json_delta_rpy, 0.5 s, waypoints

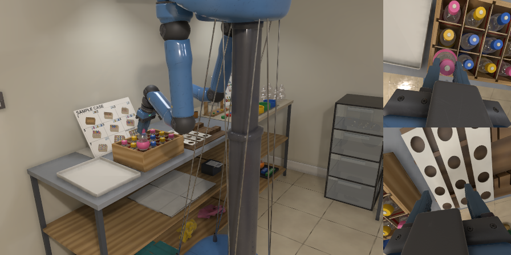R 505 -292 151, 0 0 -100, -17 -98 0, 68. L 416 113 211, 38 0 -92, 0 -100 0, 29. Base. Camera -754 1197 740, 58 -75 -32, -79 -61 -3

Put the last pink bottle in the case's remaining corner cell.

{"right": {"position": {"x": 0.2, "y": 0.0, "z": -0.1}}, "left": {"position": {"x": -0.5, "y": 0.2, "z": -78.6}, "rotation": {"roll": 0.0, "pitch": -0.3, "yaw": 0.0}, "grip": 0.29}, "base": {"forward": 0.2, "left": 0.0, "turn_left": 0.0}}
